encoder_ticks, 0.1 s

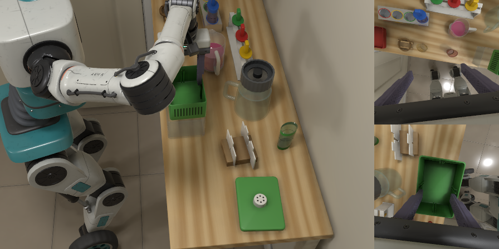R joints -44 130 55 119 -64 81 -16, 379 -232 169, 0 -2 -100, -96 28 0, 73. L joints 127 19 -100 84 -56 97 -116, 436 63 290, 0 0 -100, 0 -100 0, 128. Torso joints 340. Base. Camera 43 -1018 1118, 24 54 -80, 92 -40 0
1551,3525,2674,3397,1320,2972,1863,73,3491,2260,916,3001,1413,3150,730,128,340,0,0,2048

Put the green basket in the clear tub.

1525,3560,2683,3390,1316,2935,1892,75,3490,2261,915,3003,1412,3148,731,128,341,0,0,2048
